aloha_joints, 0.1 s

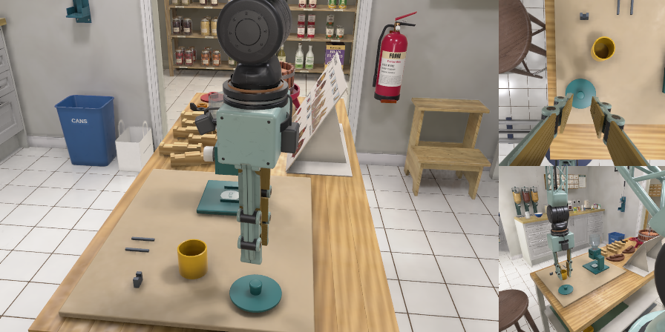R joints 10 44 124 -2 12 1, 640 -113 131, -1 -1 -100, -15 -99 1, 39. Torso joints 257. Camera 597 487 569, 8 -89 -45, -100 -9 1
[0.179, 0.768, 2.172, -0.040, 0.208, 0.009, 0.22, 0.257]

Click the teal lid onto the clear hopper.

[0.178, 0.822, 2.176, 0.004, 0.146, -0.033, 0.22, 0.257]
